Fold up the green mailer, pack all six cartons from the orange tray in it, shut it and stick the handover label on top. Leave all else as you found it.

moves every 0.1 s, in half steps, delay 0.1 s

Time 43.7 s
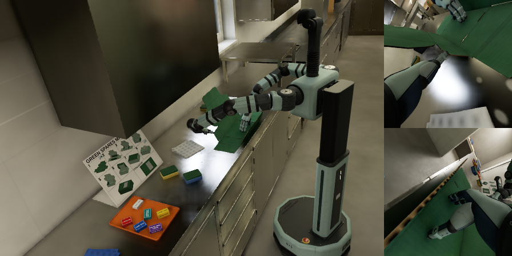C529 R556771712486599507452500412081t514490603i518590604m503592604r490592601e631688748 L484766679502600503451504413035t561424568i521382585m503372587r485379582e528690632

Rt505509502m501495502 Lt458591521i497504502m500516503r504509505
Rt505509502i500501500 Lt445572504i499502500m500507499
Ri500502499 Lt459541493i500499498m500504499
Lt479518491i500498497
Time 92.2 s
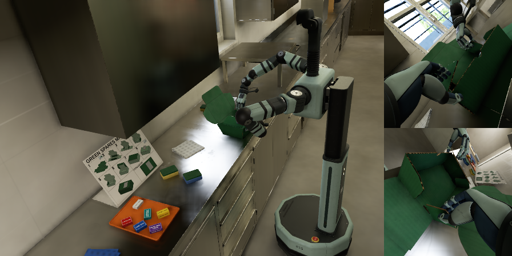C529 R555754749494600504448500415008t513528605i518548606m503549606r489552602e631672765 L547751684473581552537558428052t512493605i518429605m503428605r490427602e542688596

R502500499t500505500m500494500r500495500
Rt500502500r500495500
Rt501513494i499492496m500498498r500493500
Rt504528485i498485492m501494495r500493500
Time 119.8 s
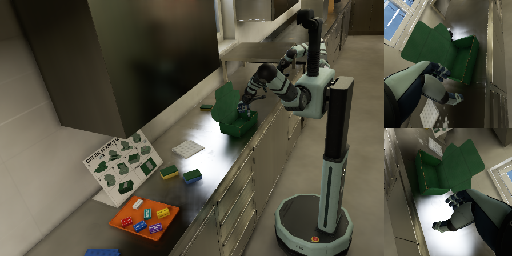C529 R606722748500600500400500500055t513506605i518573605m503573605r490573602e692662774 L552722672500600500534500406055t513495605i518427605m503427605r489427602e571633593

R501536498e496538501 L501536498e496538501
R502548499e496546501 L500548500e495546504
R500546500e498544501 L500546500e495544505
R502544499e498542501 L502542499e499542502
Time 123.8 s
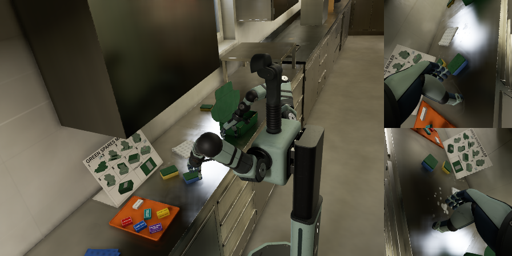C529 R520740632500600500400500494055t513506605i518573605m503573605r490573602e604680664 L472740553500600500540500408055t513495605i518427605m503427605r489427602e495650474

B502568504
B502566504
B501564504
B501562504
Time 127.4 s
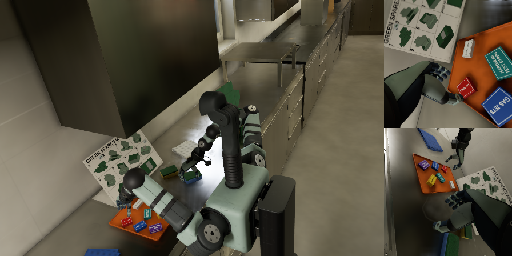C529 R466740549500600500401500489055t513506605i518573605m503573605r490573602e548680584 L386753518483598489556500417056t512495605i518426605m503426605r489426602e433662452

hold
hold
hold
hold
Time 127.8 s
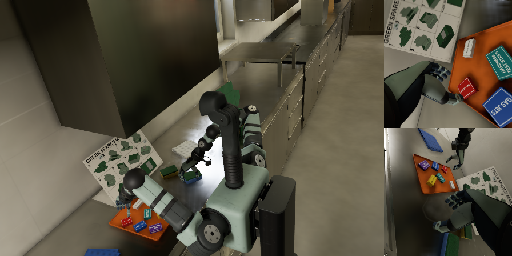C529 R466740549500600500401500489055t513506605i518573605m503573605r490573602e548680584 L386754518483598489556500417056t512495605i518426605m503426605r489426602e433662453

L501498496
L500498494
hold
hold
hold
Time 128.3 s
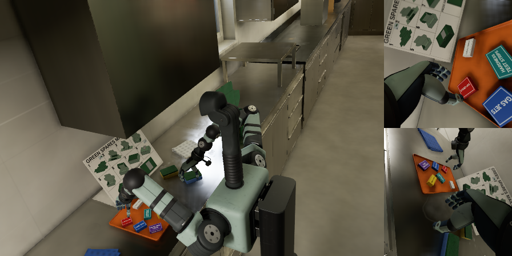C529 R466740548500600500401500489055t513506605i518573605m503573605r490573602e548680584 L386753517483598489556500417056t512495605i518426605m503426605r489426602e433662452

L493524491500514500500
L488552487500528500500
L490562488500520500500
L496556495
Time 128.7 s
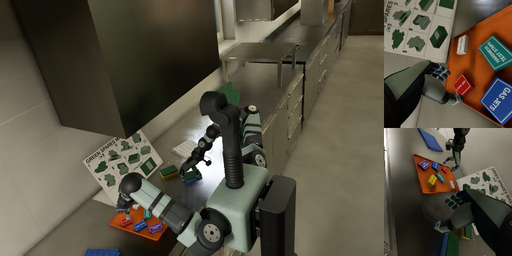C529 R466740548500600500401500489055t513506605i518573605m503573605r490573602e548680584 L384761516481598490545500411056t512495605i518426605m503426605r489426602e430666451

L502540499
L504522499
L503508497
hold
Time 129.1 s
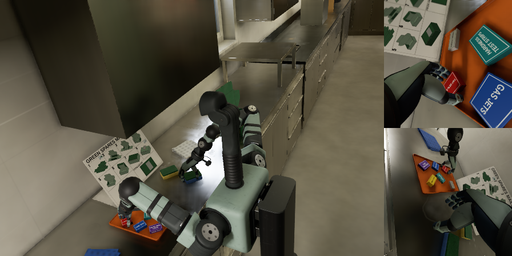C529 R466740548500600500401500489055t513506605i518573605m503573605r490573602e549680584 L384768516481598491544500410056t512495605i517427605m503426605r489426602e427672453

hold
Lt500499500i501503500m500502500r500501500
Lt500495500i501506500m500505500r500505500
Lt500492500i501509500m500509500r500508500
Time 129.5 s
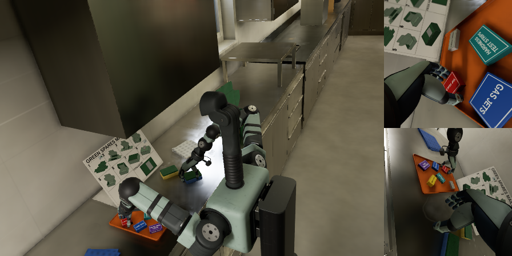C529 R466740548500600500401500489055t513506605i518573605m503573605r490573602e548680584 L384768516481598491544501410055t512494605i517427605m503427605r489426602e427672453

Lt500489500i501512501m500511500r500511500
Lt500489500i500513501m500511500r500511500
Lt500490500i500512500m500505500r500505500
Lt500500499i500503499m500501499r500501500
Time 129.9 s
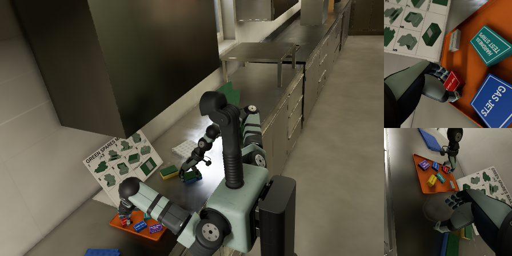C529 R466740548500600500401500489055t513506605i518573605m503573605r490573602e548680584 L384768516480598492544501410040t513487605i517434606m503436606r489437603e427672453

L502508493t500493498i501500499m500503498r500502499
Lt500486497i500503499m500505498
Lt500482497i500506500m500506499
hold
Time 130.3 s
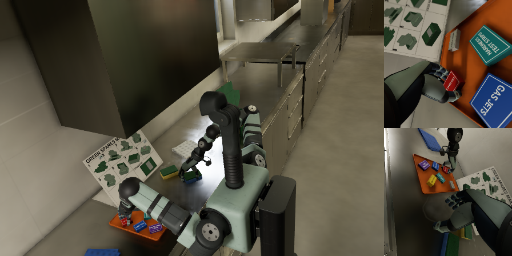C529 R466740548500600500401500489055t513506605i518573605m503573605r490573602e548680584 L384768516481598492544501410038t514486604i517434605m503436605r489437602e427672453

L502502493t499483497i500509499m501508498
L500488494m501509498
L501464496e505482488
L501428498
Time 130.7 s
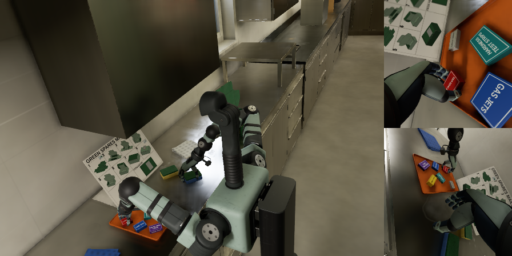C529 R466740549500600500401500489055t513506605i518573605m503573605r490573602e548680584 L384766516481598491544500410037t514485604i517435605m503436606r489436602e427671452

L506408490t498488498i500504500m500507499r501502500
L524420466501500498500
R495498497500502500500t500499500i500499500m500498500r500499500 L545448438502500493500
R459500495504508499500t500503500i500496500m500496500r500497500 L551464423504500491500t498487498i500505499
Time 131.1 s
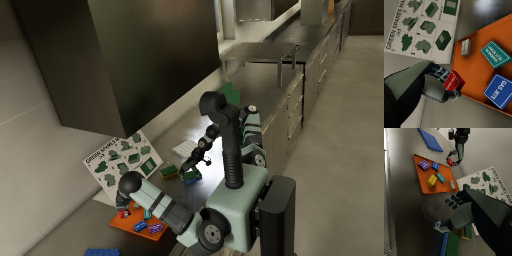C529 R466740549500600500401500490055t513506605i518573605m503573605r490573602e549680584 L388750511482598491544500410038t513486605i517435606m503436606r489436602e432660445

R423500490508516498500t500502500 L549468422504500491500t499485497i500506499m501508498r500503499
R406504489508520498500 L547472423504500491500t499483497i500507499
R404506491508522500500t500502500 L549476424504502491500t499482496
R409508492508522500500i500498500m500499500 L554480427504502491500
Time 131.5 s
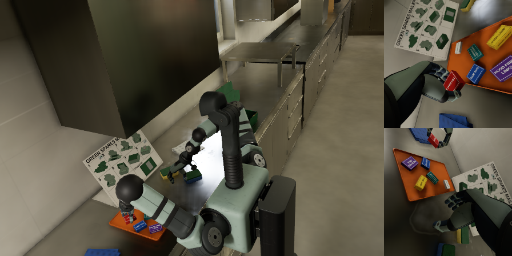C529 R446741548502600505400502504049t513508605i518569605m503569605r490570603e525668578 L400743493490599495543500410037t513486605i517436605m504436606r489436602e437649423

R409510494508520500500t500511499i500493499m500496499 L556482424504500491500
R407512495508520500500t500500499i500501500m500500499e395500450 L556484424504500491500e523494411
R407516493508522500500t500499500i500502500m500501500 L554488425502500491500
R404520491508522500500t500496500 L551494423502500493500
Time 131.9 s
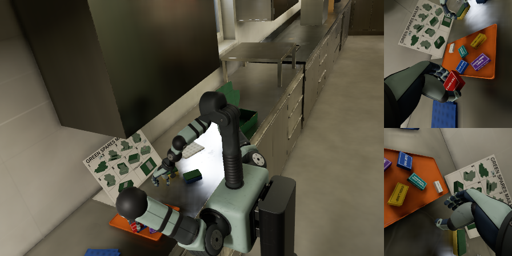C529 R428743547504599510402502518042t513512604i518567605m503568605r490570603e507665569 L411740479496600498543500410037t513485605i517436605m504436606r489436602e442647408

R405522493508520500500 L549498428504500493500t499484497i500506499
R407524495508520500500 L532498458t499486497i500505499r500502500
R410528496509520502500 L513498488499500498500t499488498i500504500m500507498
R415530501507520502500
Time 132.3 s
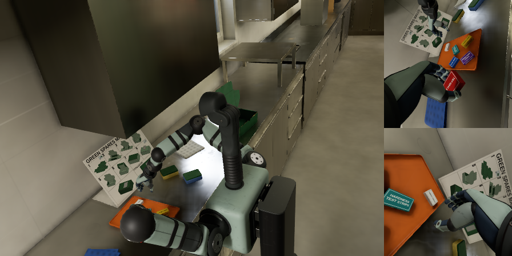C529 R407748545507599515406502534047t513510605i518569605m503569605r490570603e486670554 L420740467499600501543501410037t513486604i517436605m504436606r489436602e448649391

R424528502506518500500
R451518501504512501500
R479506498502504501500
R496498501
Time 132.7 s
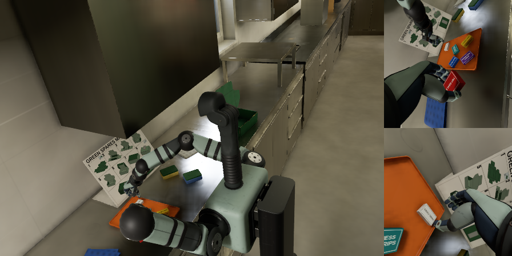C529 R392754545509598518410500544047t513510605i518569605m503569605r490570603e473679539 L419740467500600500543500410038t513486605i517435606m503436606r489436602e448649392

hold
hold
hold
hold
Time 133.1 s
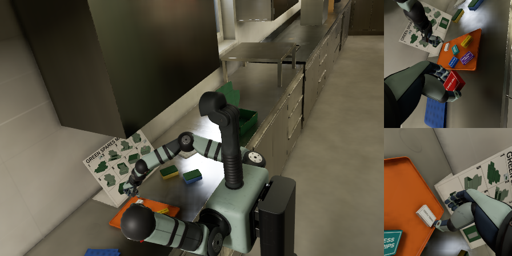C529 R392754545509598518410500544047t513510605i518569605m503569605r490570603e472680538 L419740467500600500543500410038t513486605i517435606m503436606r489436602e449649392

hold
L504498501
L505498505
hold
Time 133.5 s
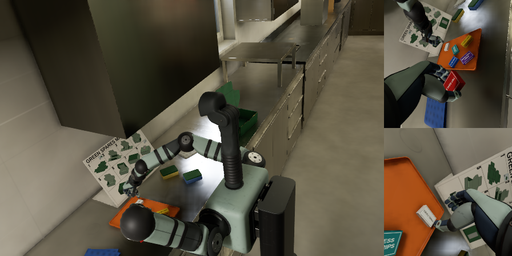C529 R392754545509598518410500544047t513510605i518569605m503569605r490570603e472680538 L419740467500600500543500410038t513486605i517435606m503436606r489436602e449649392

hold
hold
hold
R512526499502504499500 L504498499
R520552497
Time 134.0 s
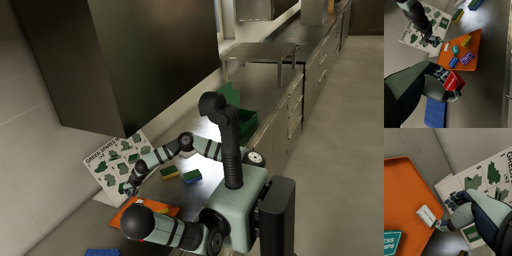C529 R392754545509598518410500544047t513510605i518569605m503569605r490570603e472680538 L419740468500600500543500410038t513486605i517435606m503436606r489436602e448648392

R516560498500502500500
R509554502
R504542501
R502522499
